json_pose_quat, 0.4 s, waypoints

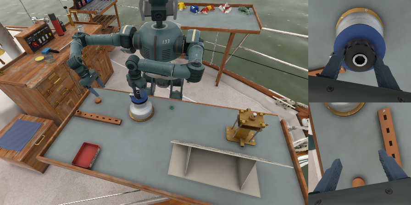R 410 -293 1060, 0 42 -91, 100 0 0, 69. L 388 -47 1069, 0 0 -100, 46 89 0, 54. Base. Camera 996 249 1724, -63 -21 -75, -26 96 -5
{"right": {"position": [0.410, -0.293, 1.060], "rotation": [0.152, -0.690, -0.692, -0.151], "gripper": 0.069}, "left": {"position": [0.388, -0.047, 1.069], "rotation": [0.000, -0.239, -0.971, 0.000], "gripper": 0.054}, "base": [0.000, 0.000, 0.000]}

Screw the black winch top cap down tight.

{"right": {"position": [0.409, -0.293, 1.060]}, "left": {"position": [0.387, -0.048, 1.069], "rotation": [0.002, -0.472, -0.882, 0.000], "gripper": 0.065}}
